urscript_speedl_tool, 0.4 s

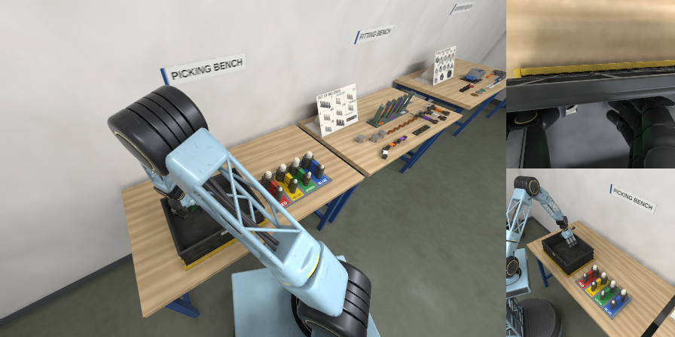R -319 847 506, 3 98 22, 90 -12 42, 64, tips 0 -45 176, 30 43 178, 0 42 178, -30 43 178. Base. Camera 1669, 0 73 68, 100 0 0

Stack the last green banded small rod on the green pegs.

speedl(in_tool([-0.068, 0.038, 0.003, 0.00, 0.00, 0.00]), a=5)
rq_move(148)
set_thumb([0.000, 0.000, 0.000])
set_index([0.000, 0.000, 0.000])
set_middle([0.000, 0.000, 0.000])
set_ring([0.000, 0.000, 0.000])
set_base([0.000, 0.000, 0.000])
